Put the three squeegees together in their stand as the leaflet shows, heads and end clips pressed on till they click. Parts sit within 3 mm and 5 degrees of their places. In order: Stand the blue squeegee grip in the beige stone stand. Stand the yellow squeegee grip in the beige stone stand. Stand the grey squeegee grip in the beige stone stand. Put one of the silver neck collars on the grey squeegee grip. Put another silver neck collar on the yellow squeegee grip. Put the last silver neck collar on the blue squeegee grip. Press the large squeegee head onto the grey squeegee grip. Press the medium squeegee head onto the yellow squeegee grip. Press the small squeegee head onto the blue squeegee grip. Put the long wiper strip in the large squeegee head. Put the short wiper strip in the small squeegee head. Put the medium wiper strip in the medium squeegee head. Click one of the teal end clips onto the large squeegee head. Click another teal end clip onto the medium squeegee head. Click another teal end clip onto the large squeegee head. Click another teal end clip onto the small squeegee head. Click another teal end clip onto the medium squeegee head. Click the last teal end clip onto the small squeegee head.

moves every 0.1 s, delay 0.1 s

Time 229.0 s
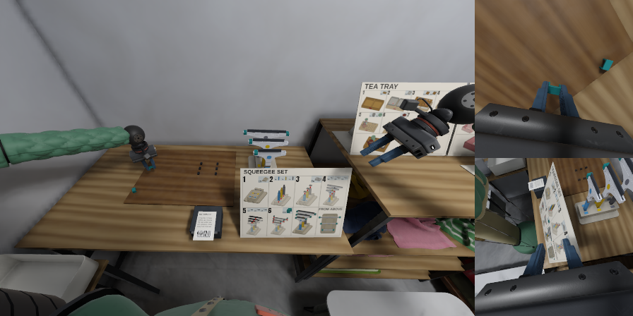C543 R599584337438579501502500600036e698551227 L388657399500600501414500449022e321558299

L558471495499490499500
L559471495499490500500e519492531
L559472495500490500500e521491534
Re499496505 L559473495500490500500e523490535
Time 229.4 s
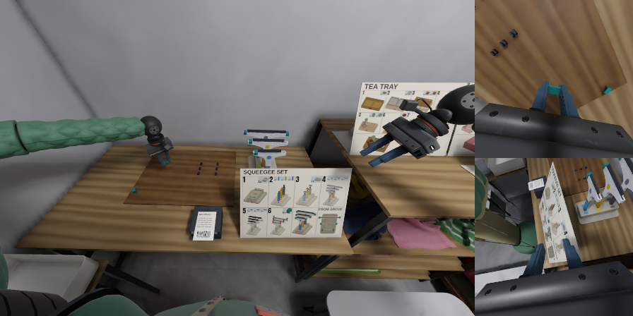C543 R599584337438579501502500600036e697551227 L412645397500600500423500436022e326555309

L560474495500490499500e527492537
Re500500506 L558474496500490499500e528492537
L558474495499489500500e531491538
L559474495500490500500e536489540
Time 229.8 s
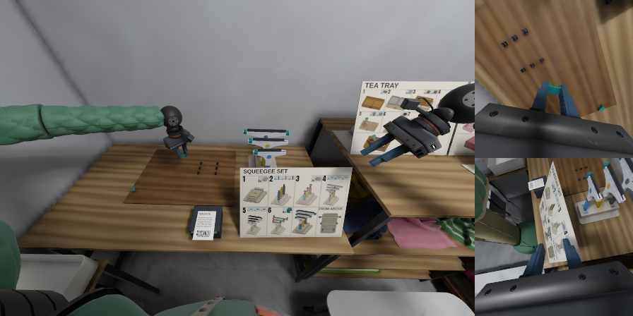C543 R599584337438579501502500600036e697552227 L438634395500600500434500425022e335551322

L558478495500490500500e535492537
L561475496500490499500e541490539
R499498499 L559477496500490499500e542491537
L560478495500490499500e545489536
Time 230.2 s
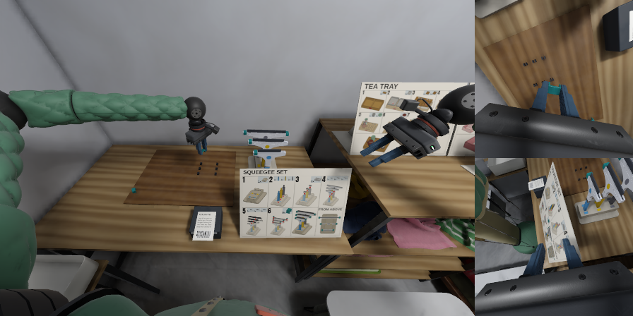C543 R599585336438579501502500600036e697551227 L464624393500600500446500416022e349546337

L558479495500490500500
L560478495500490500500
L560480495500490499500e551491531
L561481495500490499500e553490529
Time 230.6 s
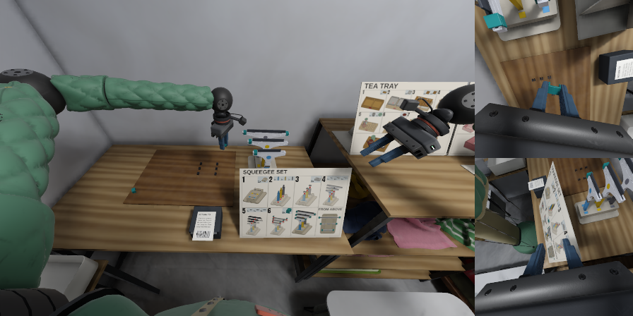C543 R599584336438579501502500600036e697551227 L490615391500600500459500409022e368540351

L560482495500489500500e555491527
L560484495500490500500e558494525
L563485495501490499500e561494523
L562488495501490499500e562497520
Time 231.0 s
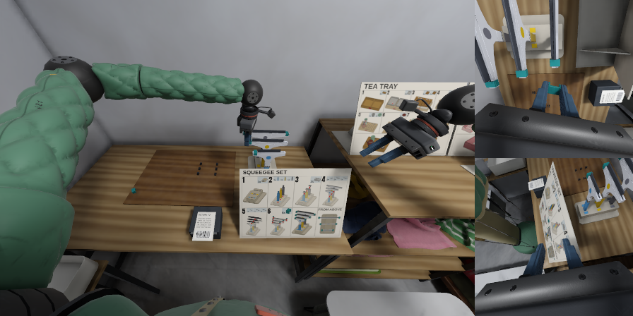C543 R598585336438579501502500600036e696551227 L516609390500600499474499403022e391536362

L561493495500490499500e561499517
L559500495500490499500e563505515
L552509496501490500500e556509512
L542517496501492500500e548513509
